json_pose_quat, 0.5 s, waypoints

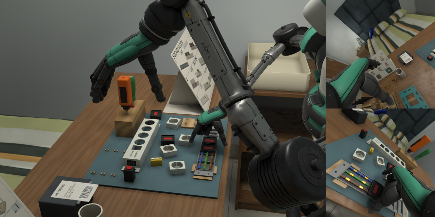R 391 -203 57, 0 0 -100, 100 0 0, 72, tips 15 -12 123, 15 106 124, 6 43 75, -10 40 66, -21 39 60. L 496 299 462, 1 -1 -100, -100 0 -1, 96, tips 15 12 123, 21 -106 124, 4 -106 125, -13 -107 122, -28 -104 102. Base. Camera 287 948 775, 20 -87 -45, -98 -20 -3
{"right": {"position": [0.391, -0.203, 0.057], "rotation": [0.002, 0.708, 0.706, 0.000], "gripper": 0.072, "thumb": [0.015, -0.012, 0.123], "index": [0.015, 0.106, 0.124], "middle": [0.006, 0.043, 0.075], "ring": [-0.010, 0.040, 0.066], "little": [-0.021, 0.039, 0.060]}, "left": {"position": [0.496, 0.299, 0.462], "rotation": [0.000, 0.707, -0.707, 0.004], "gripper": 0.096, "thumb": [0.015, 0.012, 0.123], "index": [0.021, -0.106, 0.124], "middle": [0.004, -0.106, 0.125], "ring": [-0.013, -0.107, 0.122], "little": [-0.028, -0.104, 0.102]}, "base": [0.000, 0.000, 0.000]}

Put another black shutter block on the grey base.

{"right": {"position": [0.417, -0.211, 0.078], "rotation": [0.002, 0.696, 0.718, 0.000], "gripper": 0.048, "thumb": [0.015, 0.003, 0.124], "index": [0.015, 0.085, 0.126]}}
